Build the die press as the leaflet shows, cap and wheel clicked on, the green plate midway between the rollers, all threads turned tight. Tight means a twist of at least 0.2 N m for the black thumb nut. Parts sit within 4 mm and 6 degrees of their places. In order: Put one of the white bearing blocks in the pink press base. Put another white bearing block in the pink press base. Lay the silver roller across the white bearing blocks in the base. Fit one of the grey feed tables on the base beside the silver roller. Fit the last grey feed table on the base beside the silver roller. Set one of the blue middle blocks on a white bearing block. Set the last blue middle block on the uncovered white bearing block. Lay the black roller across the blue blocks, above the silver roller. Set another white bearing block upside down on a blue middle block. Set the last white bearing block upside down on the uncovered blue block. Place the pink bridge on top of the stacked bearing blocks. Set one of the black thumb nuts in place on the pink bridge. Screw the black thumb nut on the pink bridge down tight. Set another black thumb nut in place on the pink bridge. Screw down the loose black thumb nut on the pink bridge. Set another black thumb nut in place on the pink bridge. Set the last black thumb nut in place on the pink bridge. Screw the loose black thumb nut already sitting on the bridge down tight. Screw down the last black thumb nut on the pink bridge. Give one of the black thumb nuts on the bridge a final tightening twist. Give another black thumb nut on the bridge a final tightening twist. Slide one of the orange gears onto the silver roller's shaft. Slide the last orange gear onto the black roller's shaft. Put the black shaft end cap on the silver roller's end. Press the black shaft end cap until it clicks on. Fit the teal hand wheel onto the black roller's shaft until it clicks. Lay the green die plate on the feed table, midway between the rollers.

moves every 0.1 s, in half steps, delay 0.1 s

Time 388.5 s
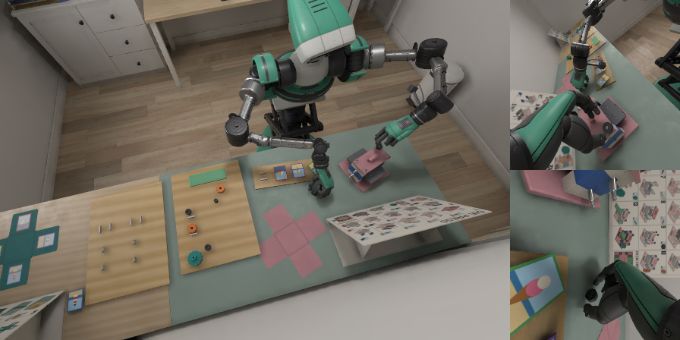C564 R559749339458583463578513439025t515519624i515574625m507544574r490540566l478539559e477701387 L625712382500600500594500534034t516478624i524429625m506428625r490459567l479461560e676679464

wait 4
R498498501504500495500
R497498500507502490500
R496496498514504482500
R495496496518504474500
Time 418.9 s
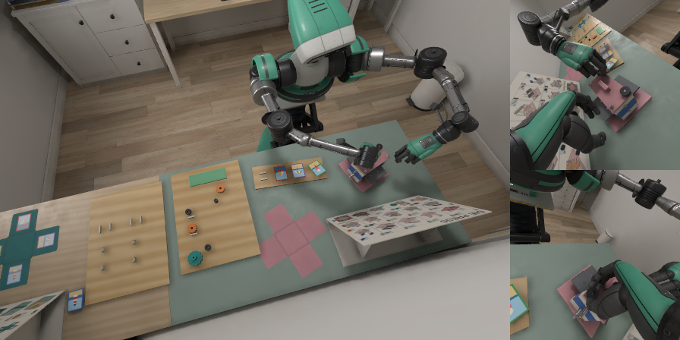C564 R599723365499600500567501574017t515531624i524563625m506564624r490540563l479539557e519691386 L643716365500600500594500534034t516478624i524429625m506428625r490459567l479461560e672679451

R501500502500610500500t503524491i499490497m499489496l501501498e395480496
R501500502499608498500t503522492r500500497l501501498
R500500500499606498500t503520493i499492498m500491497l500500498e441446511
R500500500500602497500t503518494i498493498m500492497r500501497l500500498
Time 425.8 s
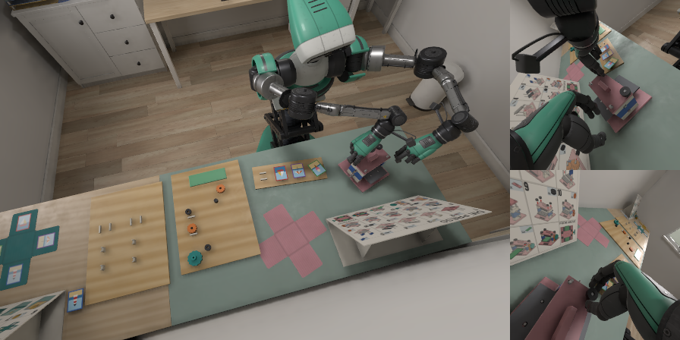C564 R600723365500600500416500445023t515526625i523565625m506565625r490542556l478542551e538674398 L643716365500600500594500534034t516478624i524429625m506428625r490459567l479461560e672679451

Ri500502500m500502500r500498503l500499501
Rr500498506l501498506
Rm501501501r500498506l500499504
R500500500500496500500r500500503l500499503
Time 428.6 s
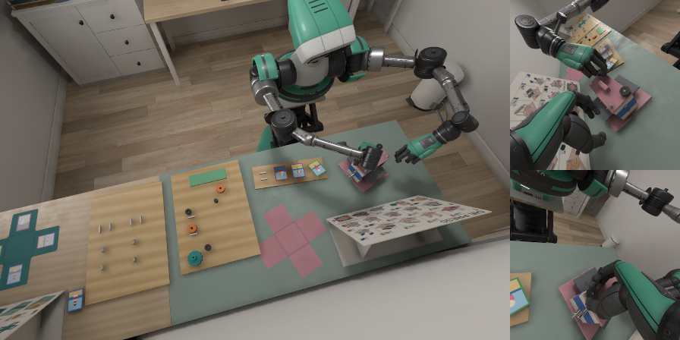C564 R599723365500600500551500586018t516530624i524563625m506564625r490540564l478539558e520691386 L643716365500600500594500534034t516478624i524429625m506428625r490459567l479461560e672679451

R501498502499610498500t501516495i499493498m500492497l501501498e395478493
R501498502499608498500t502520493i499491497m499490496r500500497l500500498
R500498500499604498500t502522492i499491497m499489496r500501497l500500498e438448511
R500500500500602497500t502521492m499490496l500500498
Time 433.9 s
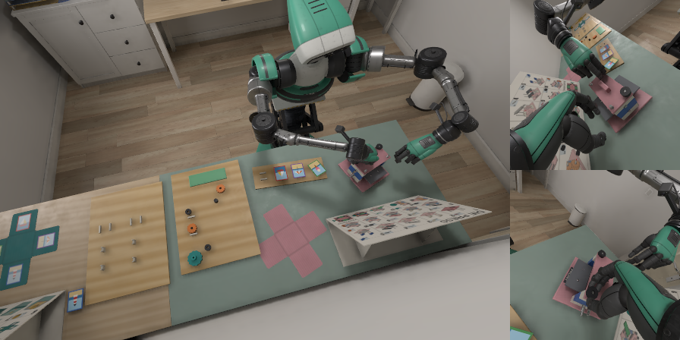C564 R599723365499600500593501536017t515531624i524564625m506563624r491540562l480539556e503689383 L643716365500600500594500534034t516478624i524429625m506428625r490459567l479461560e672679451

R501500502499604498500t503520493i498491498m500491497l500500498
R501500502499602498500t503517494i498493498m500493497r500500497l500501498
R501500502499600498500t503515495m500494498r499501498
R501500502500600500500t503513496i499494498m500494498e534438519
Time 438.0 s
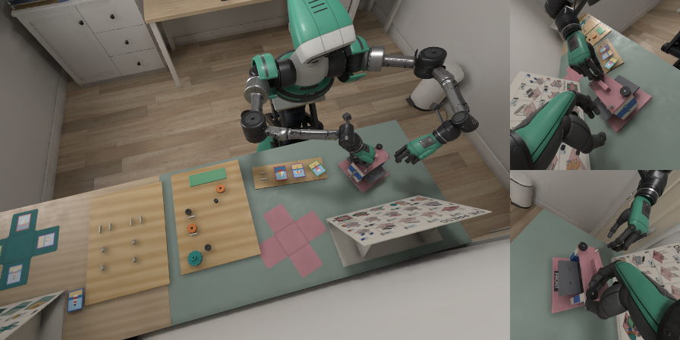C564 R599723365500600500600500493020t515529625i523564626m506564625r490540566l479539560e494688384 L643716365500600500594500534034t516478624i524429625m506428625r490459567l479461560e672679452

R501500502500596500500t502519494i499489497m500492497r500500497e506444511
R501500502500602500500t503518494r500500497l501500497
R500500500500604500500t503517494i498490497
R502500499498608501500t504515495i498491497m499493497r499500497e571454515
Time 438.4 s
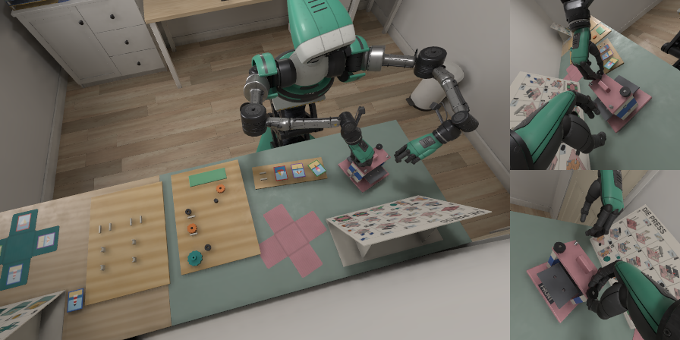C564 R599723365500600500576500435017t513531624i524563625m506564624r491540562l479539556e495679386 L643716366500600500594500534034t516478624i524429625m506428625r490459567l479461560e672679452

R502500499498610501500t504514496i498492498m499494498r499500497l500500498
R499498498498612501500l500500498e595472521
R499498498500612500500r500501497l500501498
R500498497500610500500m500496499e603498528
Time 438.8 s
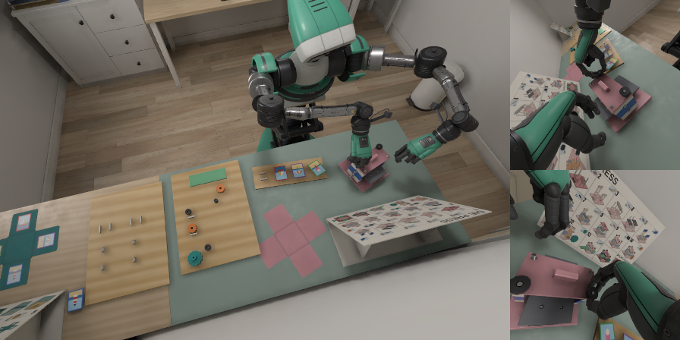C564 R600723365500600500516500401018t514530624i524563625m506563624r490540559l479539554e512671389 L643716366500600500594500534034t516478624i524429625m506428625r490459567l479461560e672679452

R500498500498610501500t504514496i499493498l500501499
R500496500498610501500t505513497i499495498m500497499r500501499l500501499
R500496500500590500500t503507498i499497499m500498499e578518534 Le500500500
R498498501500550500500t500501500i499500500m500499500r500500501l500500501
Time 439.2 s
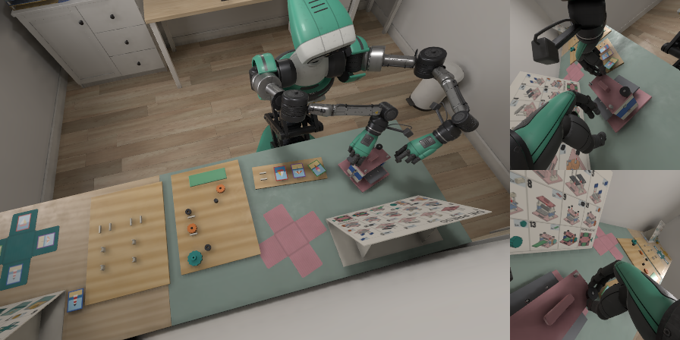C564 R600723365500600500431500428018t513530624i524562625m506563625r490541557l479540552e533673395 L643716366500600500594500534034t516478624i524429625m506428625r490459567l479461560e672679451

R497498500500518500500t501499500i500501500m500500499r500499501l500499501
Rt500498500i500502500m500500499
Rt500498500i500503500m500501499
Rt500498500i500503500m500503500
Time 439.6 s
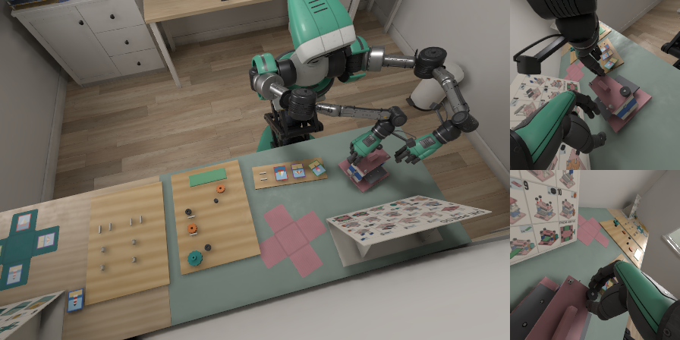C564 R600723365500600500416500445022t513527625i524564625m506564624r490541558l478540552e539674398 L643716365500600500594500534034t516478624i524429625m506428625r490459567l479461560e672679451

Rt501496500i500505500m500504501r500500502l501500502
Rt501497500m500504501
Rr500501504l501499505
Rt501500500r500500504l500499504
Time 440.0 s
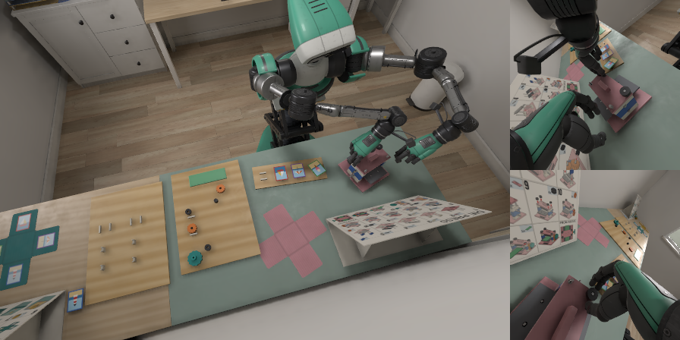C564 R600723365500600500416500445030t514524625i524569625m506568625r490540559l479540554e539674398 L643716365500600500594500534034t516478624i524429625m506428625r490459567l479461560e672679451

Rr500500502
R501496502r500500502l500500502
R501492502m500501500r500500502e502490506
R498480501l500500502e500478510
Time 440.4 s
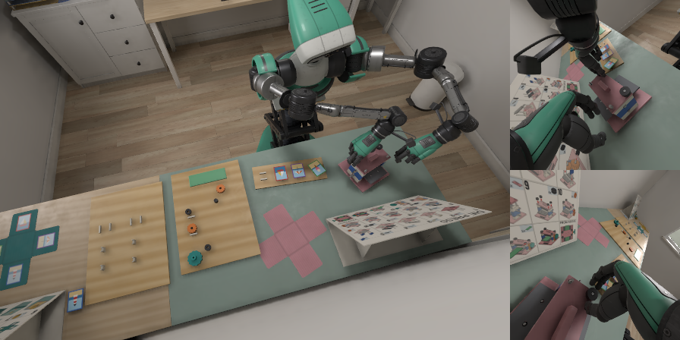C564 R600723365500600500416500445031t515524625i524569625m506569625r490540563l479539558e539674398 L643716365500600500594500534034t516478624i524429625m506428625r490459567l479461560e672679451

R497464500r500500502e502472513
R492454493500496500500t500497500i500504500m500504500e496470511 L491498502t499502500i500498500m500498500
R484454482500488500500e477476499 L476494501
R472466469500478500500e459488481 L450490500500498500500
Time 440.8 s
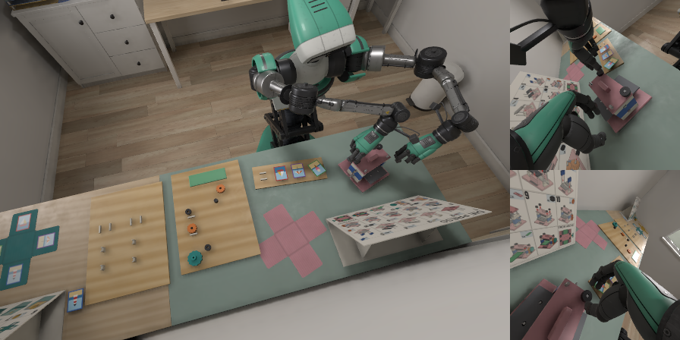C564 R599716365500600500417500444032t515523625i524570625m506571625r490540565l478539560e538669400 L643716366500600500594500534035t515478624i524428625m506428625r490459567l479461560e672679452

R461482457500470500500e441492471 L422484498500494500500
R453492450500464500500e430486472 L404480499500494500500
R451496447500462500500e426484478 L398478501498494501500
R451496447500462500500e426488480 L410480502498496501500
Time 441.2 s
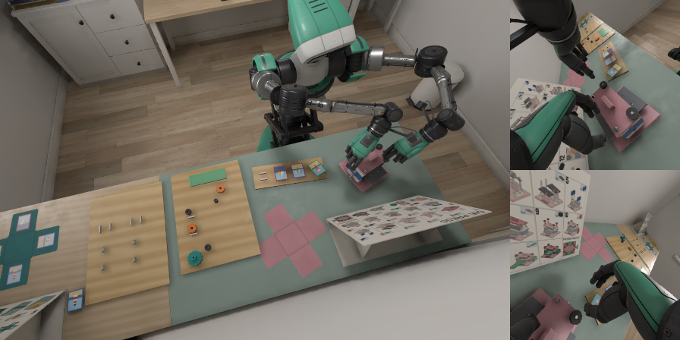C564 R592712356500600500431500428038t514521625i524573625m506574625r490541565l478539560e527666396 L628714365500600501593499537038t515480624i524427625m506426625r490459567l479461560e670676450

R451498447500462500500e424494482 L434488502
R452498446500462500500 L462492499500498500500
R454498447500462500500 L483496500
R454498447500462500500
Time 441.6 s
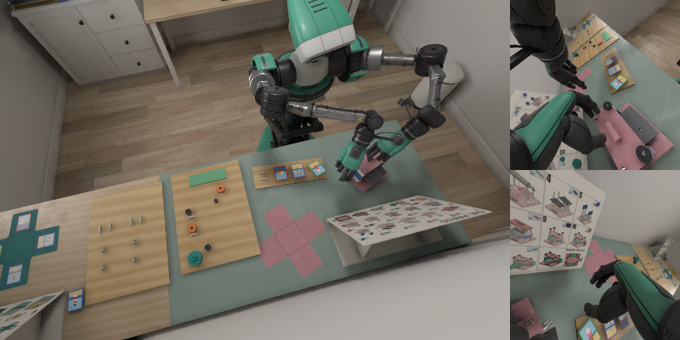C564 R581711344500600500454500411038t514521625i524573625m506574625r490541565l478539560e511665392 L613710365501600500592499539038t515480624i524427625m506426625r490459567l479461560e667673448

R454496447500462500500
R452498446499462498500
R451498447499462498500
R452498448500462500500
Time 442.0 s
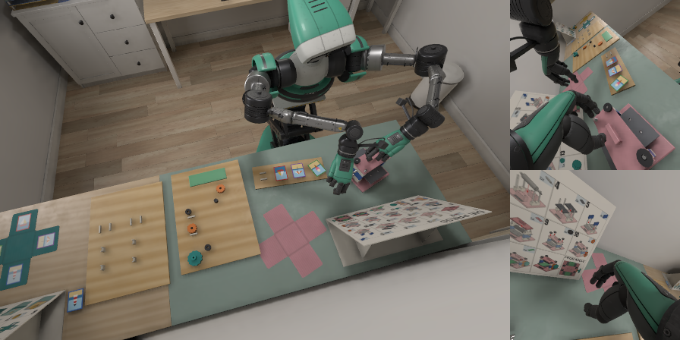C564 R571711333500600500481500402038t514521625i524573625m506574625r490541565l478539560e496667390 L613710366500600500592500539038t515480624i524427625m506426625r490459567l479461560e667673448

R456496451500464500500
R462498459500468500500
R472498469500478500500
R484498482499488498500
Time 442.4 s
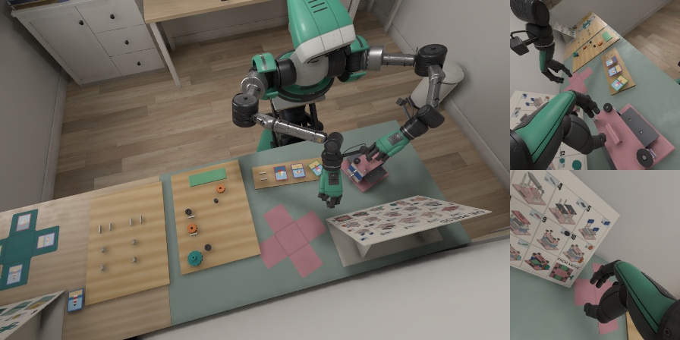C564 R561710322500600501508501400038t514521625i524573625m506574625r490541565l478539560e486672389 L613710366500600500592500539038t515480624i524427625m506426625r490459567l479461560e667673448

R494498492499494498500
hold
hold
hold
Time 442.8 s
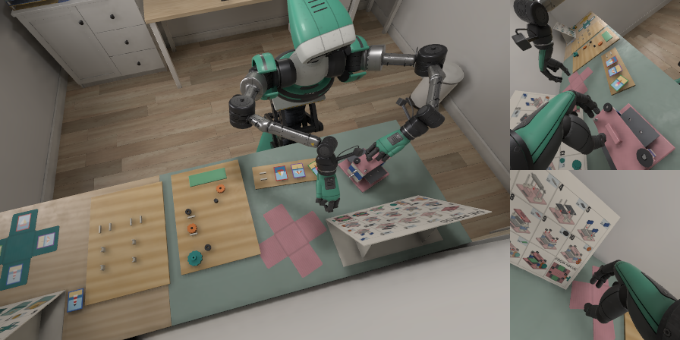C564 R559710319500600500514500401038t514521625i524573625m506574625r490541565l478539560e484673389 L613710366500600500592500539038t515480624i524427625m506426625r490459567l479461560e667673448

hold
B500499500
B500494500
B500486500
B500478500
B499470500
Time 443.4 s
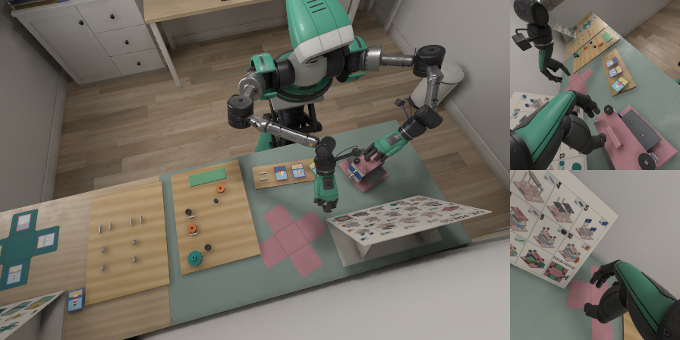C564 R557710319500600500514500401038t514521625i524573625m506574625r490541565l478539560e481673389 L610710365500600500592500539038t515480624i524427625m506426625r490459567l479461560e665673447

B499463500
B499457500
B500451500
B500446500
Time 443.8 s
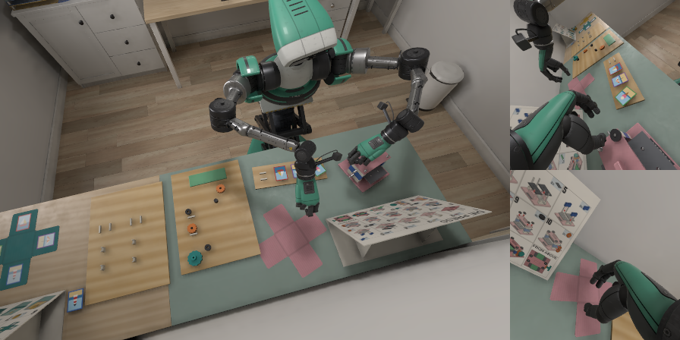C564 R539710315500600500514500401038t514521625i524573625m506574625r490541565l478539560e466673385 L593710361500600500592500539038t515480624i524427625m506426625r490459567l479461560e650673444

B499442500
B499438499
B499435499
B499434500
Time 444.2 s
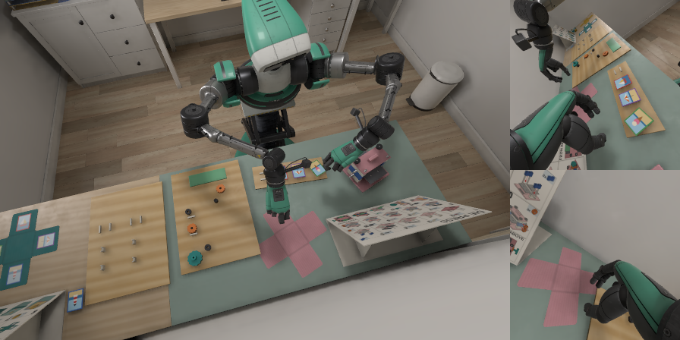C564 R518710310500600500514500401038t514521625i524573625m506574625r490541565l478539560e442673380 L571710356500600500592500539038t515480624i524427625m506426625r490459567l479461560e626673438

B499433500
B499433500
B499434500
B499436499
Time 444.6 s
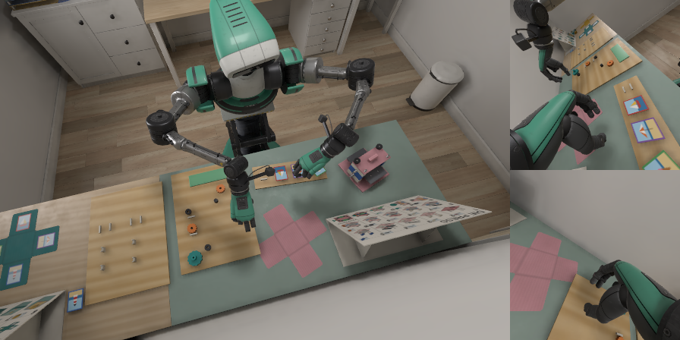C564 R489710303500600500514500401038t514521625i524573625m506574625r490541565l478539560e414673373 L542710349500600500592500539038t515480624i524427625m506426625r490459567l479461560e597673431

B499439499
R501500502 B499443500
B500447500
B500452500
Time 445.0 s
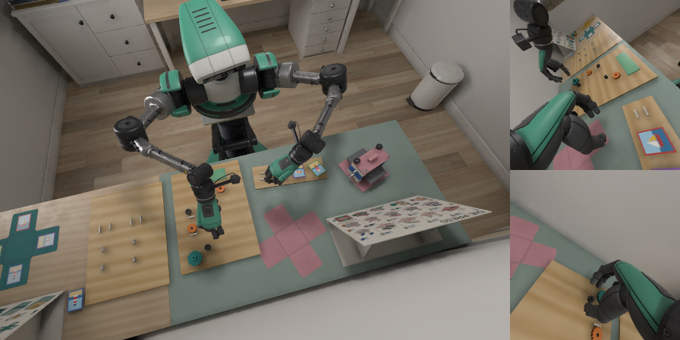C564 R460710297500600500514500401038t514521625i524573625m506574625r490541565l478539560e388673368 L513710343501600500592499539038t515480624i524427625m506426625r490459567l479461560e571673425

B499458500
B499465500
B500472500
B500480500
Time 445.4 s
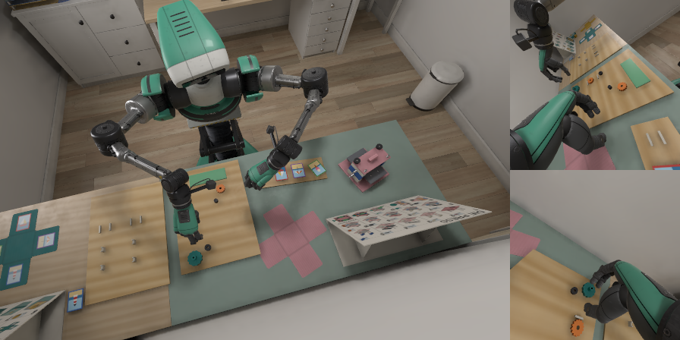C564 R443710293501600500514500401038t514521625i524573625m506574625r490541565l478539560e369673363 L496710339501600500592499539038t515480624i524427625m506426625r490459567l479461560e553673421

B500487500
hold
hold
L504500502
